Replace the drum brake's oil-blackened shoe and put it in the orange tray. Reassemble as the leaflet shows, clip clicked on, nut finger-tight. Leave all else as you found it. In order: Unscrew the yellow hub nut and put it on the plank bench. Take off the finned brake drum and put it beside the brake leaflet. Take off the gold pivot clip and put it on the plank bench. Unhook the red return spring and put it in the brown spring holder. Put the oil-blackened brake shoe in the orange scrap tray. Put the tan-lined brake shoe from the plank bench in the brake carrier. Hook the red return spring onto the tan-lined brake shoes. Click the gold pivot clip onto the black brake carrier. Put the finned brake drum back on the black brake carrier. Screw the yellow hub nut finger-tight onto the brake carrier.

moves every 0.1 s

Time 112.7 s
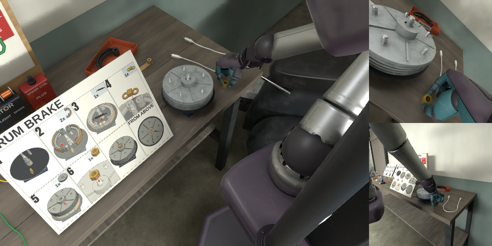C556 R536704433500600500424500565009t515527624i516559625m507544571r490540563l479539556e617597383

R497468498500490500500m500500497
R493456496500484500500m500500497r500500497
R488448492500480500500i502487496m500500497r500500497l500500498e537535493
R480445488500478500500e526532501
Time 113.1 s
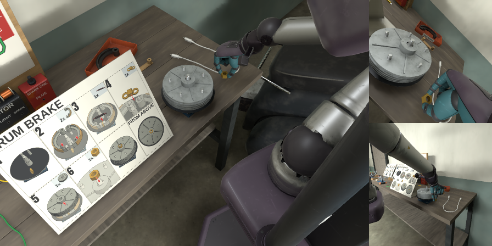C556 R533690432500600500414500551009t515528624i516560625m507544567r491540559l479540553e627603379

R471448483500476500500t502513497m500500497r500501497l500501498
R463455480500476500500
R456463477500476500500m500500497l500501499
R453473475500478500500r499501499l500501499
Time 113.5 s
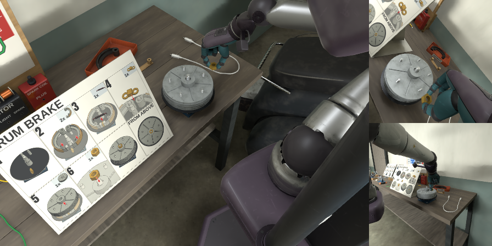C556 R521676426500600500403500526009t515528624i516560626m507544564r491541557l479541552e628609384

R453482475500479500500
R458491477499482500500e472509532
R465498480500485500500m500501499r500502499
R475503486500489501500
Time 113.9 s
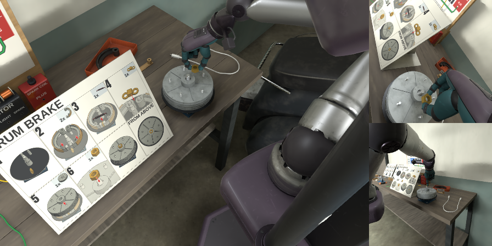C556 R508672420500600500400500508009t515528624i516560626m507544563r490542556l478542551e619611394

R484506490500492501500
R492505494
R496503497
hold
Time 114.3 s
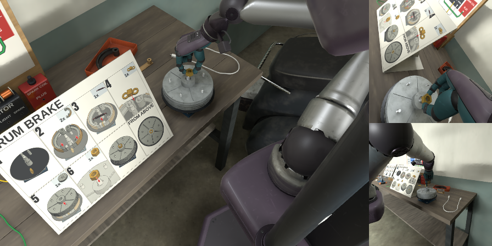C556 R504674417500600500400500501009t515528624i516560626m507545563r490543556l478542551e616613398

hold
hold
R499501499
R497503499
R497505499
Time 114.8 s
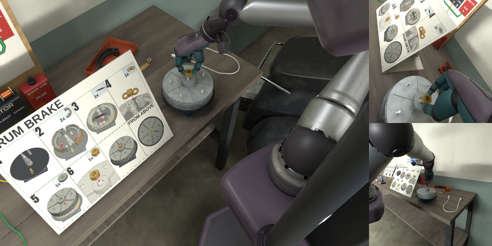C556 R503675417500600500400500501009t515528624i516560626m507545563r490543556l478542551e616613398

R498507499
R500508499
R500508499
R500506499
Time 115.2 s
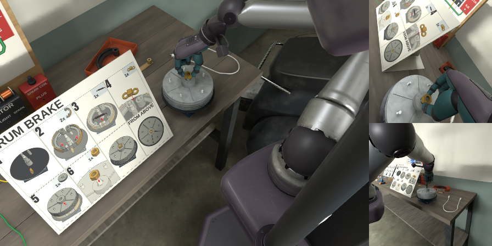C556 R503678417500600500400500501009t515528624i516560626m507545563r490543556l478542551e615614399

hold
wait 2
Rt501510497i502491497
R502500499499500499500t500503499i500497499
R508500500500499499500t500499500i500501500
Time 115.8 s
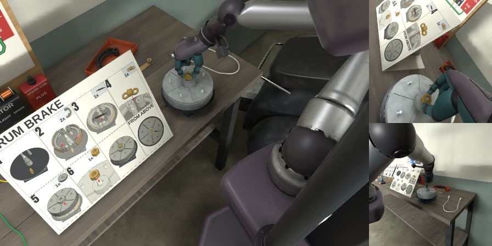C556 R503678417500600500400500501011t515527624i516561626m507545563r490543556l478542551e615614399

R515500501t500497500i499503500
R518500506501498500500t500494500i500504499
R517500512500498500500t500494500i500508499m500498503r500498504l500500503
R517501514500498500500t500497500i501503498m500499506l500499503e512515499
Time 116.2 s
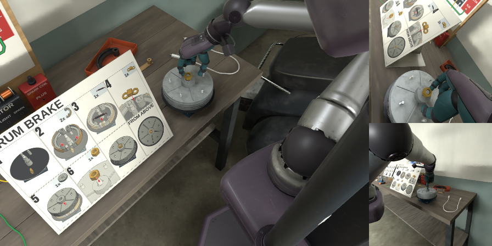C556 R507678419500600500400500498023t515522624i514576626m507544564r490542558l478541552e618616397

R519500510500498500500r500498507l501498506e513514497
R518499501500498500500i501495498m499500506r500500504l500499504e514510494
R515499492500498500500i501493499m499500506r500500504l500500503e512504492
R508500484500498499500i501493499r500500502l500500502e509499493
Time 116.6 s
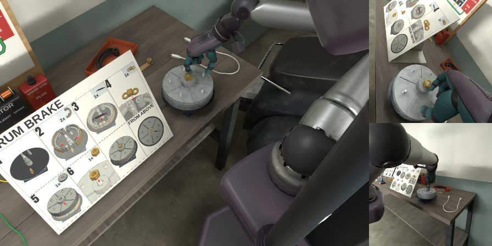C556 R513678421500600500400500497022t515522624i514573624m506544572r490541563l478540557e623620396

R502500478500497499500i502494500r500500502
R494500476i501497501r500500502
R487501480500497500500m500500501l500500501
R481501488i500504502r500499501
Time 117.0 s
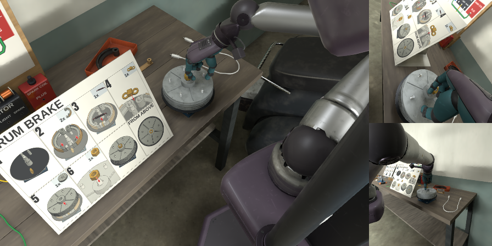C556 R511678414500600500400500494018t515522624i516566624m506544574r490541566l478540559e623618395

R480500497500498500500i499506502
R486499508500498500500i499505501l501499501
R494499516500498500500i499505500
R501500521500498500500i499504500
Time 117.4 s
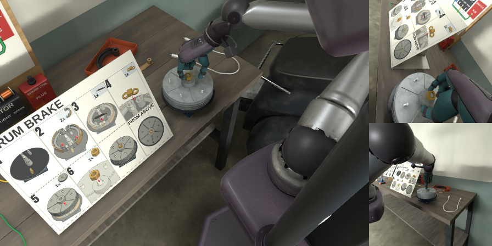C556 R506679416501600500400500491022t515522624i516574626m506544574r490540566l479539560e618618399

R506500520500498500500
R512500517501498500500i499497499
R517499511501498500500i499495499e512512497
R518499502500498500500i500493499e514510494
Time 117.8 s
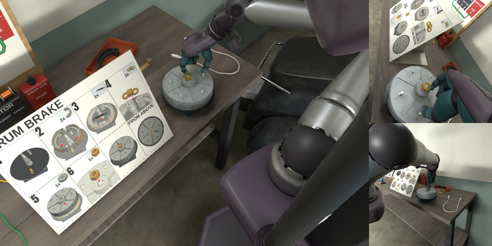C556 R510679422500600500401500489023t515522624i514577625m506544574r490540566l479539560e619621399

R515499493500498500500i501492499
R509500484500498500500i501492499
R503500479500498500500i501493500
R496500477500497500500
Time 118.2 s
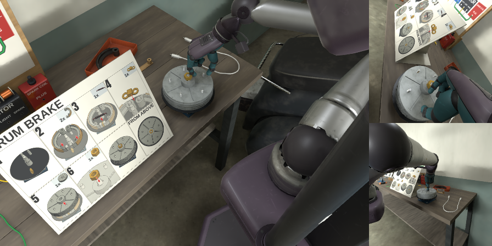C556 R513678418500600500401500487018t515522624i515565624m506543574r490540566l479539560e623622397

R489500479i500501501
R483500486500497500500i500504501
R480500495i500507501
R484500506500498500500i499509501
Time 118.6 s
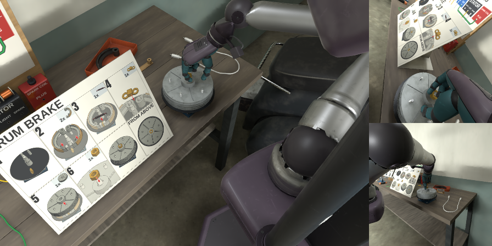C556 R508679414500600500401500484017t515522624i516565625m506544574r490540566l479539560e620620398

R491500516500498500500i499510501
R498500521500498500500i498508501
R503500523500498500500i498505501e498513507
R510500519i499499500e503512503
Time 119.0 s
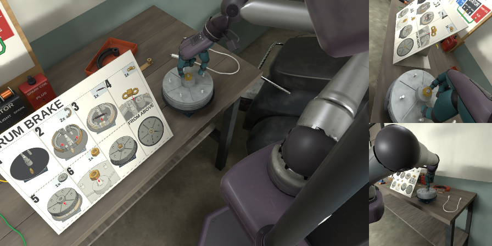C556 R507679420500600500402500482024t515522624i514579626m506544574r490540566l479539560e617623401

R515499513500498500500i500495499
R517499503i500494499
R514499493501498500500i500495499
R510500484500498500500i501494500
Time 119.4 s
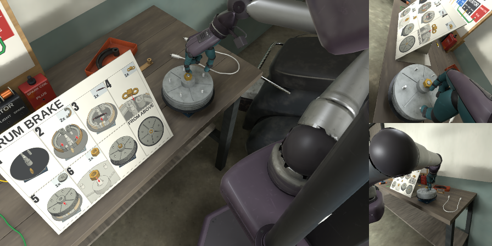C556 R512679422500600500402500480022t515522624i514574625m506543574r490540566l479539560e621625400

R505500479500497500500i501494500
R497500476i501497500
R490500478500497500500
R483500485i500504501
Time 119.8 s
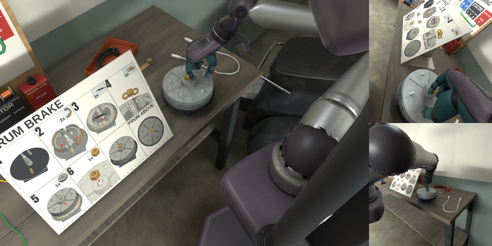C556 R512679415500600500403500477017t515522624i516565624m506543574r490540566l479539560e622624399

R480500493500497500500i500506501
R483500505i499508501e484504513
R490500515500498500500i499507501
R496500521i499506501
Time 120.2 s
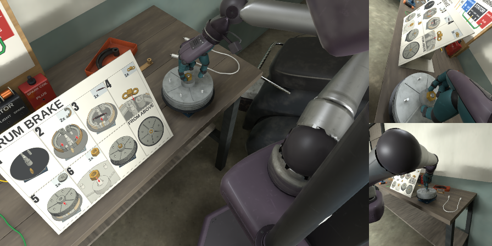C556 R507679417500600500403500475022t515522624i516574626m506544574r490540566l479539560e617625402

R501500522500498500500i499503500
R508500520i499498500
R514499514500498500500i499495499
R517499505501498500500i500493499
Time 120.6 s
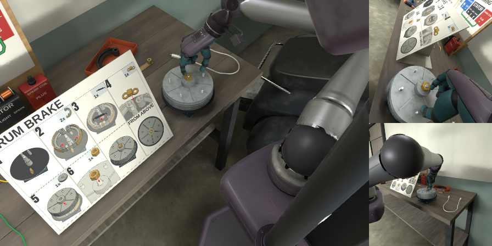C556 R509679423500600500404500473023t515522624i514576626m506543574r490540566l479539560e617627404

R516499495i501492499
R511500486501498500500i501494499
R506500480500498500500i501494500
R499500476500497500500e502500498
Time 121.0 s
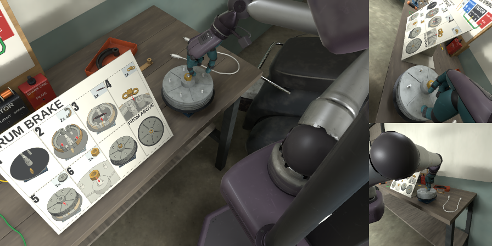C556 R513679420500600501404500471018t515522624i515566624m506543574r490540566l479539560e621627401

R492500477i500501501e496500502
R484500484500497500500i500504501
R480500492i499505501
R478499502i499506501
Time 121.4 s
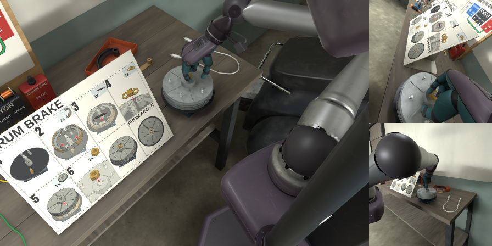C556 R508679415500600500405500468018t515522624i516567625m506543574r490540566l479539560e619627402

R479499508i499507500
R485498508500500500500i499506500
R492499505
Ri500499500
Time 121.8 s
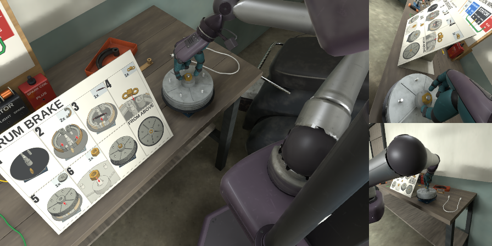C556 R503679417500600500405500468022t515522624i515574625m506544574r490540566l479539560e613626406

hold
hold
R506500502
R511501505
R512501511
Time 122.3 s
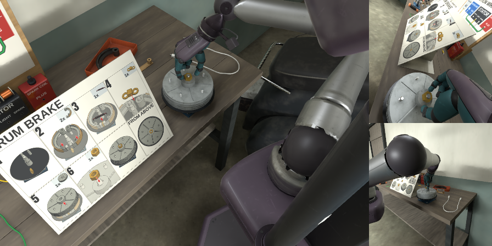C556 R505679418500600500405500468021t515522624i515572625m506544574r490540566l479539560e614627405

R509500515
R510500517i500497500
R515500514i500494499
R517500505i500492499
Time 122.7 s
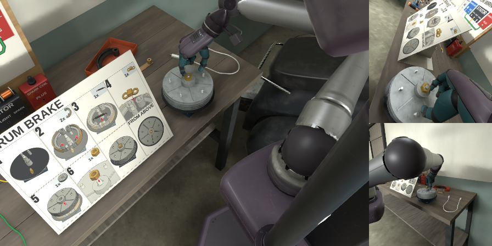C556 R508679423500600500405500468023t515522624i515576626m506544574r490540566l479539560e616628405

R517500495i501492499e513505493
R512500485i501493499
R507500479
R500500477
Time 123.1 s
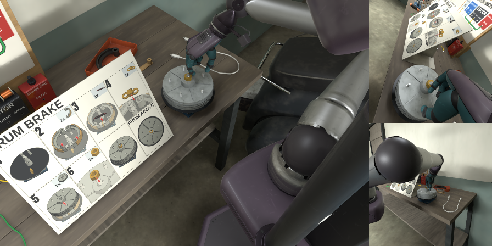C556 R513679420500600500405500468018t515522624i515566624m506543574r490540566l479539560e620629402

R493500478i500502501
R486500484i500503501
R481499492i500505501
R484499503i499508502
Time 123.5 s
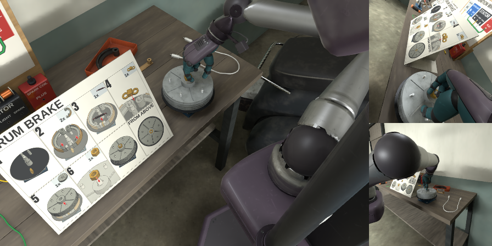C556 R509679415500600500405500468017t515522624i516565624m506543574r490540566l479539560e619627402

R489499514i498508502
R495500520i498507501
R500500523
R508500520
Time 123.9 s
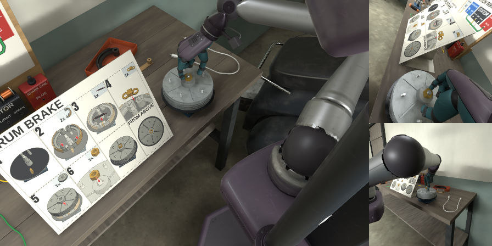C556 R506679420500600500405500467023t515522624i515577626m506544574r490540566l479539560e615627405

R514499516i499496499e508509498
R513499513i500494499e507508498
R505499510i500494499
R490500502
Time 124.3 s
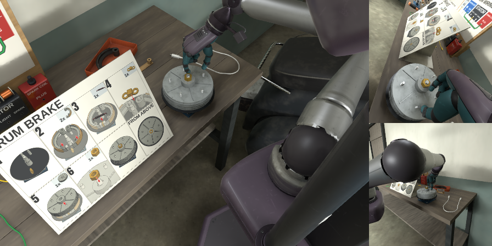C556 R510679425500600500405500468021t515522624i514573625m506543574r490540566l479539560e617630404

R479500491i501498500
R480500478
R487500472
R495500477
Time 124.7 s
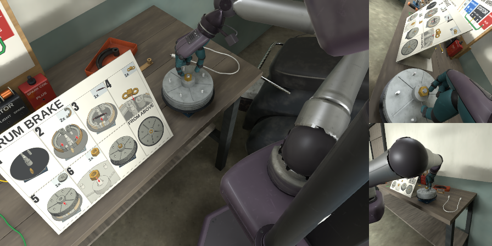C556 R504679420500600500405500468021t515522624i515571625m506543574r490540566l479539560e613627406

R499499487
hold
hold
hold
R500500499500511501500t500505500i500496500e506492494
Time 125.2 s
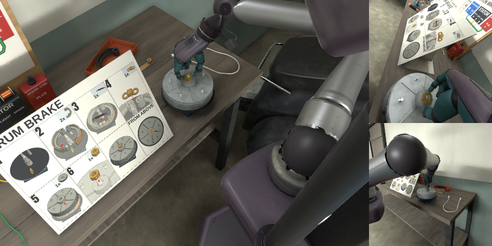C556 R504679417500600500405500468021t515522624i515571625m506543574r490540566l479539560e613626405

R500500499500522501500
R501500499500532500500i500496500
R501499498500533500500t500504500i500496500e504455475
R500499498500524500500t500504500i500496500
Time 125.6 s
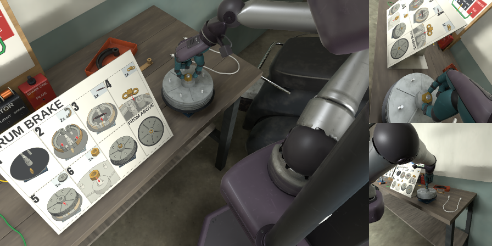C556 R504679417500600500400500496013t515527624i516567625m506543574r490540566l479539560e615616400

Rt500504500i500495500
Rt500504500i500495500
R500499500500503501500t499500500i499499500
R501499499501516500500t500510497i501490497m500500499r500500499l500500499
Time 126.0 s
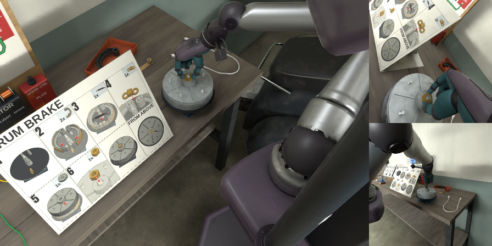C556 R503679417500600500400500508009t515529625i515564626m506543574r490540566l479539560e615611397

R501500499501531500500t502521493i503480493m500500497r500500497l500500497
R501499499501541500500t503528489i505474489
R500500499500543500500m500500497r500500497l501500497e441412438
R500500499500543500500t503527489i505473488m500500497r500500497l501501497
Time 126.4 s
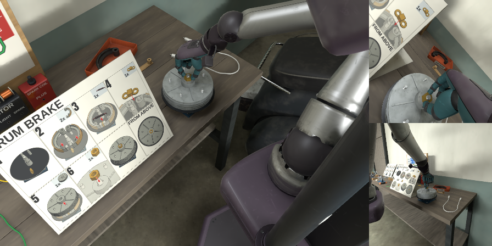C556 R504680417500600500411500545006t515532624i515562625m506544571r490540563l479539557e604588383

R500500499500543500500m500500497r500500497
R500499499500545501500m500500497r500500497l500500498e420450434
R500498499500547501500m500500497r500500497l500500498
R500498499501546501500
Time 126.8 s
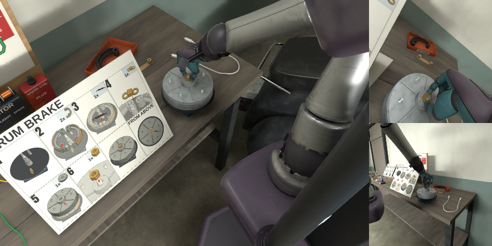C556 R503680417500600499444501583006t512532624i517562625m506544567r490540559l479539554e578569362

R500498500501542501500t507527489m500500497r500501498l500501498
R500498500501538500500e481502507
R500499500500535500500
R500499499500534500500t508528489m500501498r499501499l500501499
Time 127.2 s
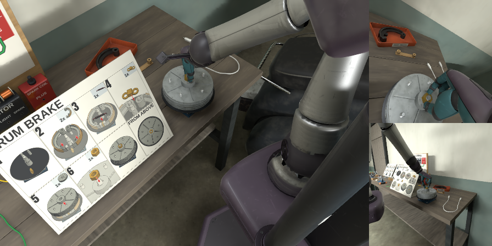C556 R504680417499600500486500599006t513532624i517562625m506544565r491541558l479540552e570568362

R500499499500534500500
R500499499500534499500
R500499499500534499500t509528489i503474489r500501499
R500499499500534499500e480511524
